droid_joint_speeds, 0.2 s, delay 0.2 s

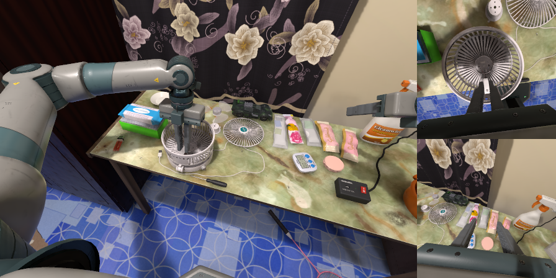R joints 54 48 -33 126 -127 93 39, 653 -266 258, 68 18 -71, 25 -97 0, 60. L joints 79 46 -84 114 -88 96 67, 506 230 94, -17 0 -98, 0 -100 0, 15. Torso joints 606. Base. Head 17 48. Camera 130 23 609, 63 20 -75, 30 -95 0

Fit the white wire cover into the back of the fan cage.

[0.00, 0.00, 0.00, 0.00, 0.00, 0.00, 0.00, 0.53, -0.04, 0.01, -0.02, -0.01, -0.04, -0.03, -0.02, 0.90, 0.000, 0.000, 0.000, 0.00, 0.00, 0.00]
